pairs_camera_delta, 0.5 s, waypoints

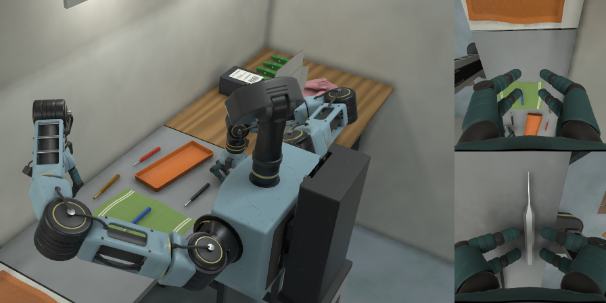R 15 102 1898, -7 82 57, 90 30 -33, 26, tips 19 -21 109, 19 21 109, -19 21 109, -19 -21 109. L -400 100 1442, -6 82 57, -85 -35 40, 27, tips 19 22 131, 19 -22 131, -19 -22 131, -19 22 131. Base. Camera 1162, 7 -82 -57

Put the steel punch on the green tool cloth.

R: position x=+0 y=+0 z=+0 rotation rx=+0.1 ry=-0.1 rz=+0.1 grip=-11 thumb thumb_x=+0 thumb_y=+6 thumb_z=+0 index index_x=+0 index_y=-6 index_z=+0 middle middle_x=+0 middle_y=-7 middle_z=+0 ring ring_x=+0 ring_y=+7 ring_z=+0 | L: position x=+0 y=+0 z=+0 thumb thumb_x=+0 thumb_y=-1 thumb_z=+0 index index_x=+0 index_y=+0 index_z=+0 middle middle_x=+0 middle_y=+0 middle_z=+0 ring ring_x=+0 ring_y=+1 ring_z=+0 | base forward=+0 left=+0 turn_left=+0.0
